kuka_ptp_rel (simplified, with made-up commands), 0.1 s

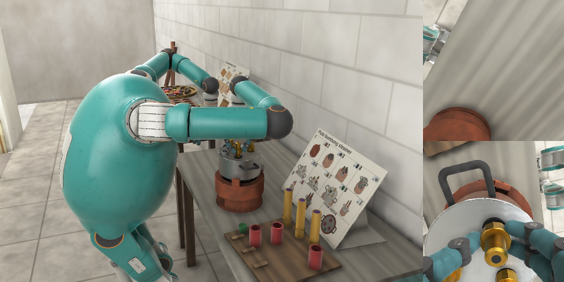R joints 98 43 -64 116 91 -97 -76, 380 -33 246, -1 1 -100, -98 18 1, 22, tips 0 -20 145, 12 19 146, -12 20 146. L joints 97 84 -84 133 -91 76 101, 363 245 191, 0 2 -100, 87 50 1, 126, tips 0 95 132, 12 -93 134, -12 -93 134. Torso joints 443. Base. Camera -85 -1190 769, 28 89 -37, 95 -30 -2

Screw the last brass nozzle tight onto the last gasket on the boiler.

R: PTP_REL {A1 -0.07, A2 0.06, A3 -0.02, A4 -0.02, A5 -0.06, A6 0.03, A7 -0.10}
R: GRIP(7.7)
